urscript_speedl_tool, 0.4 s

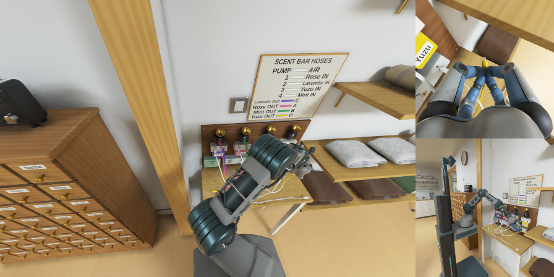R 514 651 481, 55 76 35, -7 46 -89, 6, tips 0 -14 156, 15 0 157, 0 11 158, -9 0 158. Base. Camera 809, 0 66 75, 100 0 0

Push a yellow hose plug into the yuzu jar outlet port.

speedl(in_tool([0.029, -0.065, -0.068, 0.30, -0.35, -0.56]), a=5)
rq_move(255)
set_thumb([0.000, 0.000, 0.000])
set_index([0.000, 0.000, 0.000])
set_middle([0.000, -0.001, 0.002])
set_ring([0.000, 0.000, 0.000])
set_base([0.000, 0.000, 0.000])
